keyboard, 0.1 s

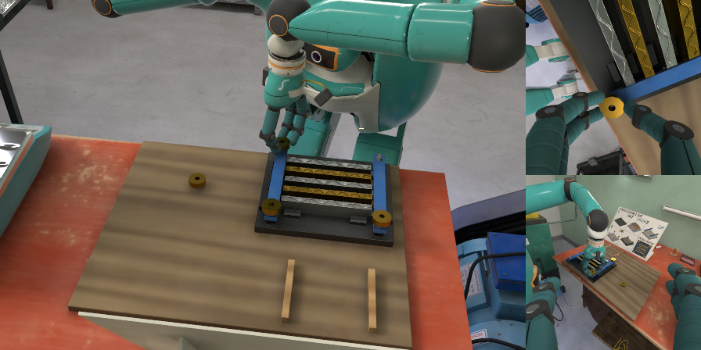R -127 407 1120, 42 32 -85, -83 -23 -50, 126, tips 0 -75 146, 12 74 147, -12 74 147. L 55 658 907, 0 100 1, -57 1 -82, 21, tips 0 20 145, 12 -18 146, -12 -18 146. Base. Camera 725, 2 63 78, 100 -3 0

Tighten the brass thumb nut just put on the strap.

L> e13 x15
